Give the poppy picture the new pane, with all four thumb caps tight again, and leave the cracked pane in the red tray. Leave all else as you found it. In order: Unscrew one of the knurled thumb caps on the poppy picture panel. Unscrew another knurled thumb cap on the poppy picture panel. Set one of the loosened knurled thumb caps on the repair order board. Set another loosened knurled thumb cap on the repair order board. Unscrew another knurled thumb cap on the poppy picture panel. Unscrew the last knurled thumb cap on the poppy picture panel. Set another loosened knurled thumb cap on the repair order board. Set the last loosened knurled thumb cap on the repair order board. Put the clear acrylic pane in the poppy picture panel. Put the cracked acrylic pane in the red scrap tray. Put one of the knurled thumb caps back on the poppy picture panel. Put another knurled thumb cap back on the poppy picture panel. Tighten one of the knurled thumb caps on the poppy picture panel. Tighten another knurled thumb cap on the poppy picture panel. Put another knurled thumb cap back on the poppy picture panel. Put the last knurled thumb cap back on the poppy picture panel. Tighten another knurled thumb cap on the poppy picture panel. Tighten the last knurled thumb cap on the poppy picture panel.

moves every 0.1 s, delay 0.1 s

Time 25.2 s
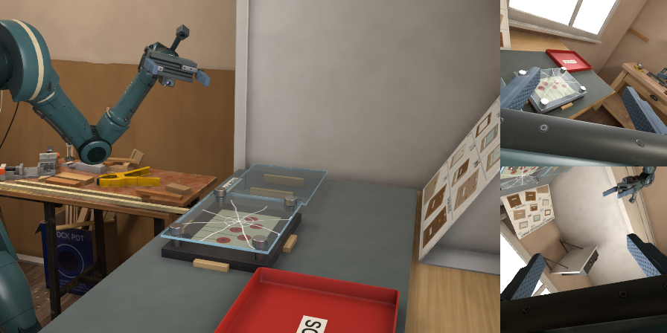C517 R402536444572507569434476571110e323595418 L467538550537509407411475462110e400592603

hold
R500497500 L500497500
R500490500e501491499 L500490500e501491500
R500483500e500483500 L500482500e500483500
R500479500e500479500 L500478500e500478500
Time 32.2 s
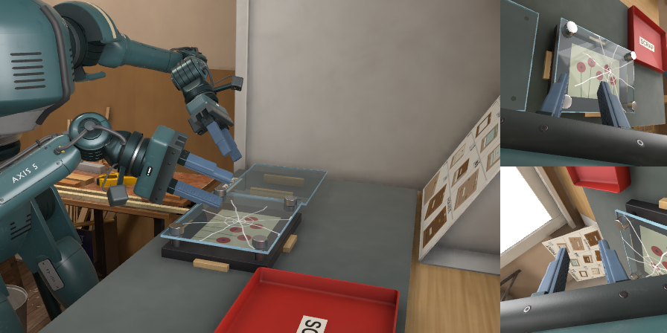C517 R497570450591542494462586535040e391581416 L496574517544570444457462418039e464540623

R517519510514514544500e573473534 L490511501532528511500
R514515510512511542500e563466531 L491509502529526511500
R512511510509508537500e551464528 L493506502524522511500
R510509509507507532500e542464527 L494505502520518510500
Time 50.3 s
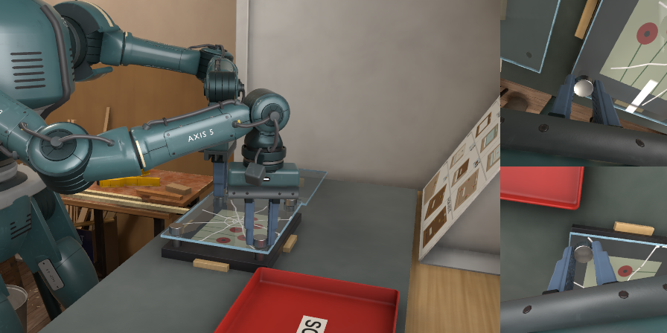C517 R509593456500600500401500484024e438554438 L490593517500600500497500400024e481537592

R500500500501441500500 L500499499501441500500
R500500500501441499500e501491491 L500499499501441500500
R500499500501441499500 L500499499501441500500
R500499500501441500500 L500500499501441500500
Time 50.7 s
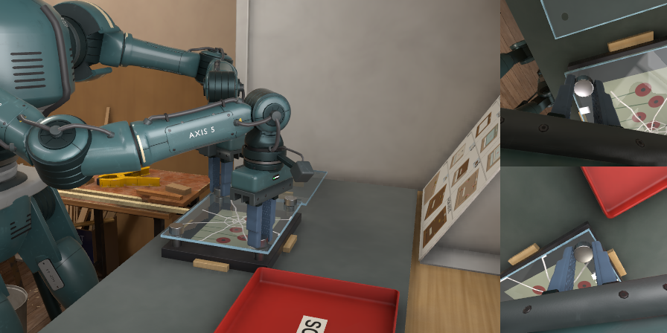C517 R510593456500600499460500408024e438550434 L490593517500600500582500443024e481540592

R500500500501441500500 L500500499500441500500
R500500500501441500500 L500500499500441499500
R500499500501441500500 L500500499500441499500e499504499
R500499500501441500500 L500500499500440499500
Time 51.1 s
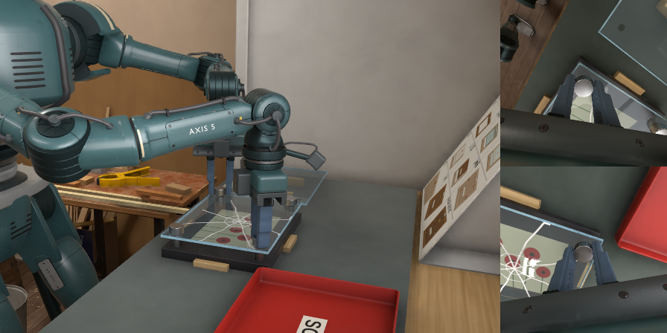C517 R509592456500600499545499411024e439547433 L490593517500600500596500527024e480542592

R500499500501440500500 L500500499501440499500
R500499500501441500500 L500500499501441499500
R500500500501441500500 L500500499500441499500
R500500500501441500500e501492496 L500500499500441499500e499506499
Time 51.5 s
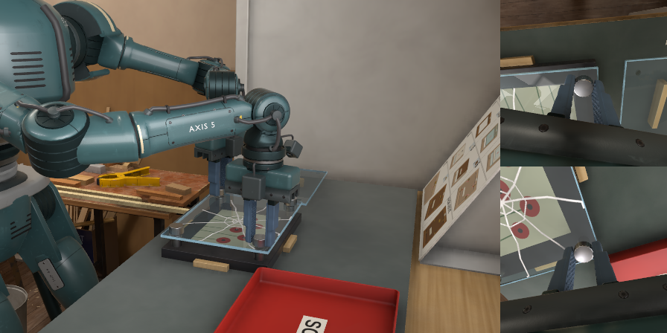C517 R509592456500600499598500479024e439545431 L489593517500600500539500592024e479546591

R500499500501440500500 L500500499501441499500
R500499500501441500500 L500500499501441499500
R500499500501441500500 L500500499501440499500
R500499500501441500500 L500500499500441500500
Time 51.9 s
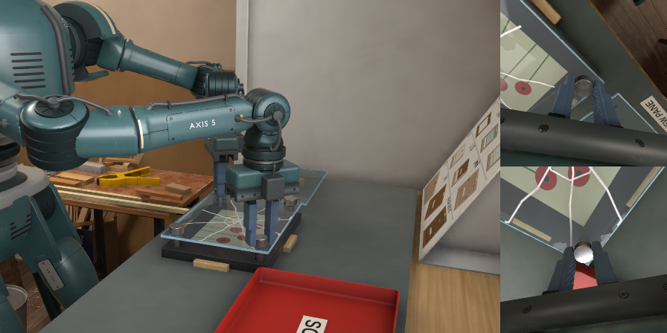C517 R509592456500600500578500562024e439542430 L490593517500600500453500589024e478549591

R500500500501444499500 L500500499500445500500e498507498
R500500500501465499500 L500500499500466500500
L500500499500488500500
hold
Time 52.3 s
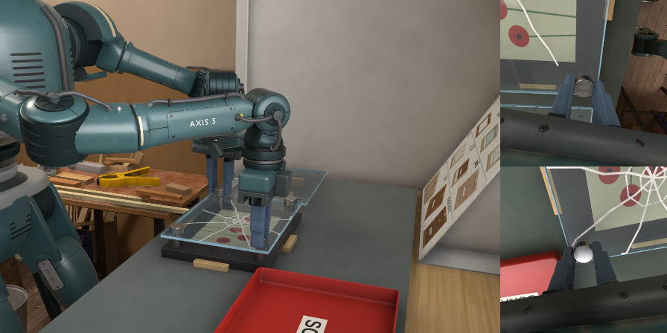C517 R509592456500600500525500597024e439542430 L490593517500600500410500544024e478552590

hold
R500500500500500500512 L500500500500500500512
hold
L500500500
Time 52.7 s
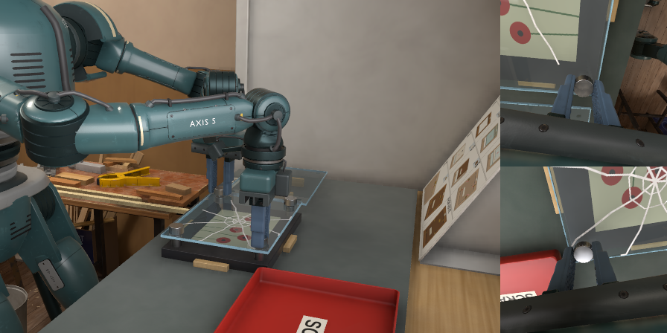C517 R509592456500600499525501597028e439542430 L490593517500600500410500543032e478552590

R500500500501500500500
R500500500501504500500 L500500500500505500500
R500500500500525500500 L500500500500525500500
R500500500499547500500e501500501 L500500500500546500500
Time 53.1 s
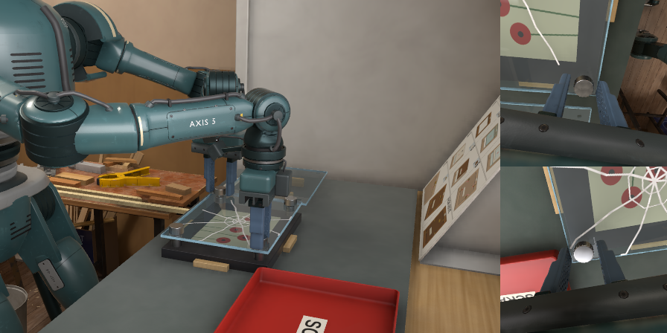C517 R509592456500600500527500596036e439542430 L490593517500600500411500545036e478551590

R500500500499556501500 L500500500499556501500
R500500500500558501500 L500500500499559501500
R500500500500559500500 L500500500500559500500
R500500500499559500500 L500500500500559500500e503490501
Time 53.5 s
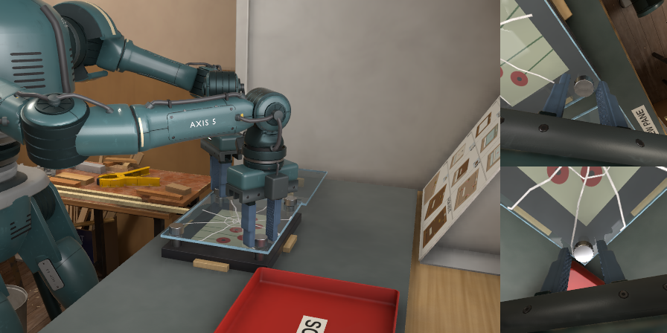C517 R509592456500600500592500540036e439544430 L490593517500600500479500598036e479548591

R500500500499559500500 L500500500500559501500
R500500500499559501500 L501500501500559501500
R500500500500559501500 L500500500499559501500
R500500500500559500500 L500499500499559501500e502491503
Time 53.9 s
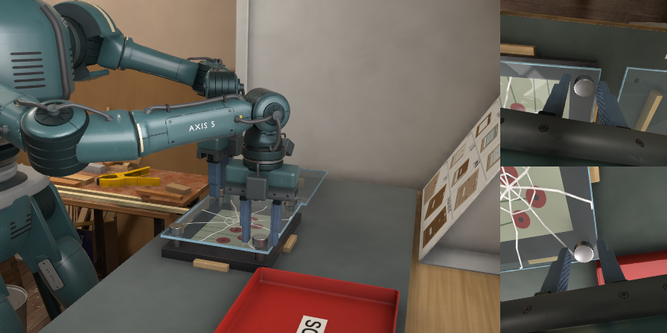C517 R510592456500600500589500454036e439546432 L490593517500600500563500578036e480544592

R500501500499559500500 L500500500500559500500
R500500500499559501500e500503503 L500500500500559500500
R500500500500559501500 L500500500499559501500
R500500500499559500500 L500500500499559501500
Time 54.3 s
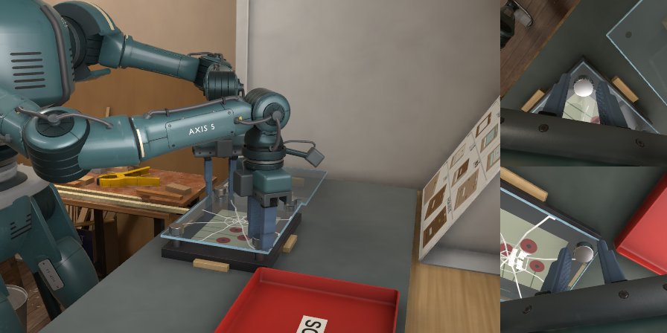C517 R510592456500600500520500402036e439548433 L490593517500600500600500501036e481541592

R500500500499559500500 L500500500500559500500e502491500
R500500500500559500500 L500500500500559500500
R500500500500559500500 L500500500499559501500
R500500500499558501500 L500500500499558501500
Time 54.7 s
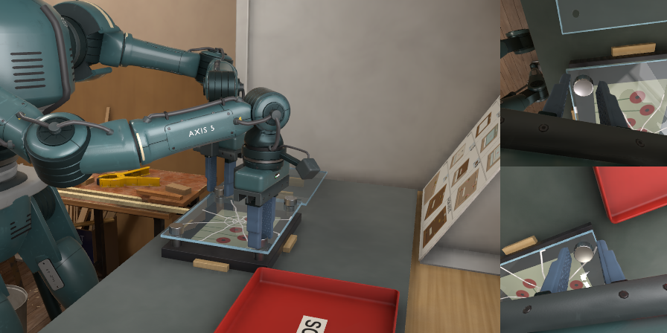C517 R509592456500600500437500423036e438552436 L490593517500600500564500423036e481538592

R500500500499559501500 L500500500500559500500
R500501500500559500500e499506504 L500500500500559500500
R500500500499559500500 L500499500499559500500
R500500500499559500500 L500500500499559501500e501492502
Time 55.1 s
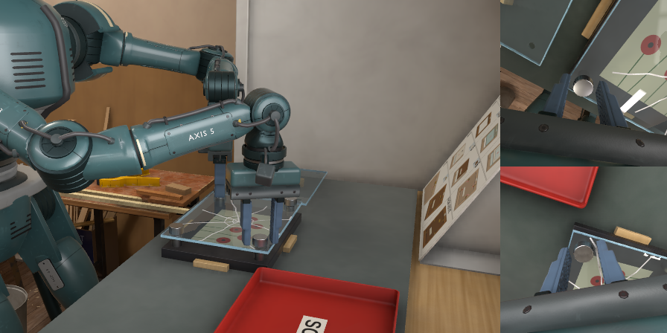C517 R510592456500600500400500500036e438554439 L490593517500600500480500402036e482536592

R500500501500558500500 L500500500500559501500
R500500500500554500500 L501500500500555500500
R500500500499534501500 L500500500499534500500
R500500501499512501500
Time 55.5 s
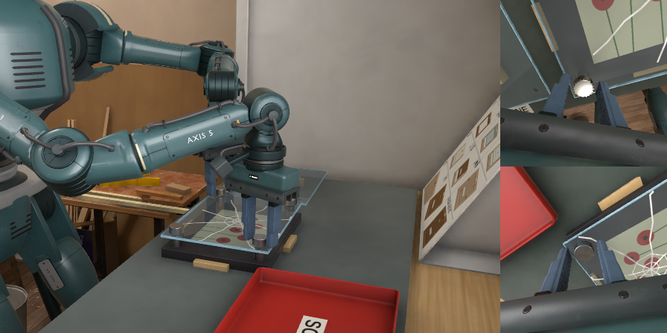C517 R509592456500600500432500573036e438557442 L490593517500600500415500447036e482534592

R500500500500502500500
R500500499
hold
hold
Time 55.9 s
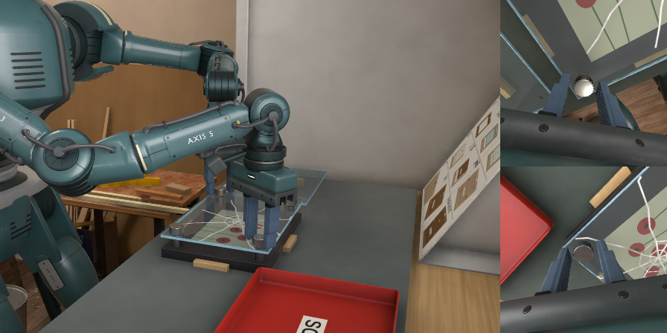C517 R509592456500600500435500576036e438557442 L490593517500600500413500451036e482534592

hold
R500499500
hold
hold
hold
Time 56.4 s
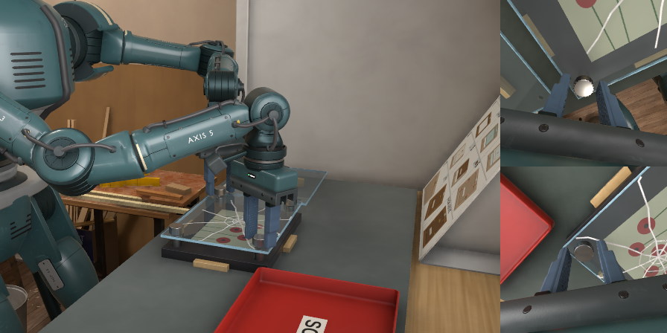C517 R510592456500600500435500576036e438557442 L490593517500600500413500450036e482534592

R500500500500500500464 L500500500500500500464
hold
hold
hold
hold
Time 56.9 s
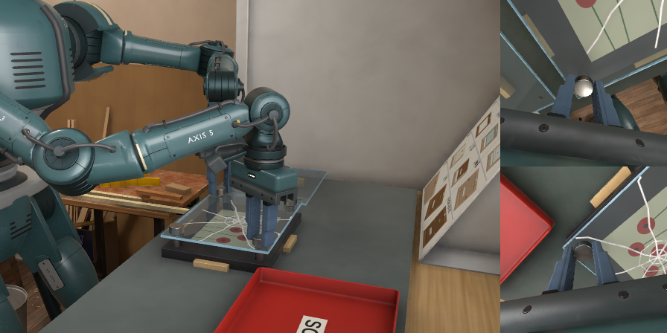C517 R510592456500600500435500576024e438557442 L490593517500600500413500450023e482534592

hold
R500500500500487500500 L500500500501487500500
R500500500500463499500 L500500500501464500500
R500500500501447499500 L500500500500447500500
R500500500501442500500e501491489 L500500500501442499500e500502500
